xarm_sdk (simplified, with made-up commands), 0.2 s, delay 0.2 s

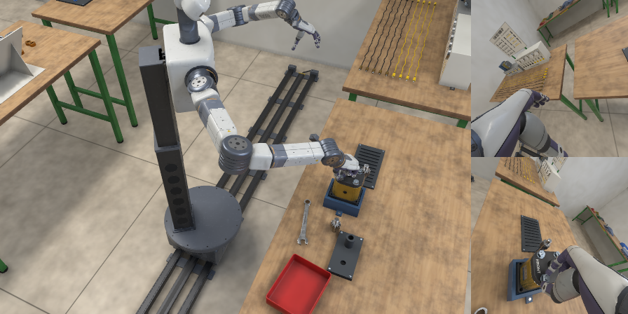R 536 -498 180, 0 -1 -100, 94 33 -1, 4, tips 16 33 124, 16 60 125, 7 45 63, -10 42 56, -22 42 51. L 591 205 297, 0 0 -100, -100 0 0, 96, tips 15 12 123, 21 -106 124, 4 -106 125, -13 -107 122, -28 -104 102. Base. Camera 9 -1438 1372, 9 68 -73, 99 -17 -3
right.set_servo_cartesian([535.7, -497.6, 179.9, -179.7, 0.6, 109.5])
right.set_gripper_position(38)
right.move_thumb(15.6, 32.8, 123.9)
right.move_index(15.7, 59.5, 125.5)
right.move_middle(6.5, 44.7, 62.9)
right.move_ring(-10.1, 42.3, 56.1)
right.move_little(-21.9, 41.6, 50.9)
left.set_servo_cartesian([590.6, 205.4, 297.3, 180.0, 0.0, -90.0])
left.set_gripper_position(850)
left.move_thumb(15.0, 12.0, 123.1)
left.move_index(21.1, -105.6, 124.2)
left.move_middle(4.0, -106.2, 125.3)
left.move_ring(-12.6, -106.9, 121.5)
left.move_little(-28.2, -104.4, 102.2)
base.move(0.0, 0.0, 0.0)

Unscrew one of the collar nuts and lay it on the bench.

right.set_servo_cartesian([535.6, -497.2, 179.0, -179.8, 0.1, 151.2])
right.set_gripper_position(0)
right.move_thumb(16.5, 45.6, 119.7)
right.move_index(18.5, 44.6, 120.0)
right.move_middle(6.5, 44.7, 62.8)
right.move_ring(-10.1, 43.1, 55.7)
right.move_little(-21.4, 41.5, 50.8)
left.set_servo_cartesian([590.4, 205.1, 297.6, 180.0, 0.0, -90.0])
base.move(0.0, -0.1, 0.0)
